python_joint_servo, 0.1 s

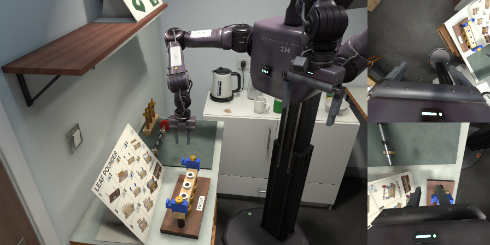R joints 87 56 -109 112 -71 -11 100, 411 -241 193, 3 -2 -100, -71 71 -3, 40. L joints -11 146 29 101 -83 55 126, 431 299 575, 0 0 -100, 0 -100 0, 110. Torso joints 946. Base. Camera 1044 599 930, -52 -68 -52, -78 63 -4
right.servo_j([1.526, 0.976, -1.899, 1.963, -1.240, -0.196, 1.750])
right.gripper.move(0.040)
left.servo_j([-0.198, 2.550, 0.507, 1.769, -1.448, 0.955, 2.201])
left.gripper.move(0.110)
torso.move(0.946)
base.move(0.000, 0.000, 0.000)

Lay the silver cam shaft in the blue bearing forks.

right.servo_j([1.521, 1.121, -1.949, 1.972, -1.185, -0.242, 1.613])
left.servo_j([-0.200, 2.550, 0.506, 1.767, -1.447, 0.954, 2.200])
